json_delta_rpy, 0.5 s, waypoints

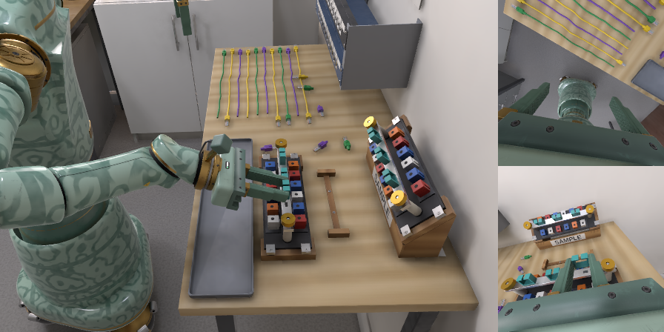R 534 -482 109, 90 -25 -35, -27 -96 -1, 27. L 457 48 227, 0 0 -100, 0 -100 0, 110. Camera 360 -968 625, 18 72 -67, 96 -27 -4

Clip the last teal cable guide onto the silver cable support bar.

{"right": {"position": {"x": -0.3, "y": -0.8, "z": -13.0}, "rotation": {"roll": -0.5, "pitch": -0.4, "yaw": -0.5}, "grip": 0.00}, "left": {"position": {"x": -0.2, "y": 0.3, "z": 0.1}, "rotation": {"roll": 0.0, "pitch": -0.1, "yaw": 0.0}}}
